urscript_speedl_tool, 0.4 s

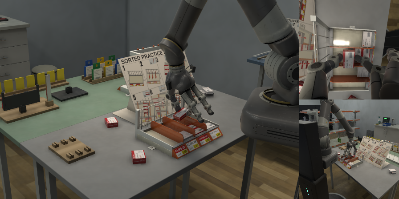R 153 575 1336, 20 97 13, 69 -5 -72, 33, tips 0 -31 176, 30 113 166, 0 26 179, -30 113 166. Base. Camera 680, 1 37 93, 100 -3 0

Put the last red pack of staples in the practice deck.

speedl(in_tool([-0.014, 0.000, 0.054, -0.05, -0.01, 0.01]), a=5)
rq_move(223)
set_thumb([0.000, 0.000, 0.000])
set_index([0.000, 0.000, 0.000])
set_middle([0.000, 0.000, 0.000])
set_ring([0.000, 0.000, 0.000])
set_base([0.000, 0.000, 0.000])
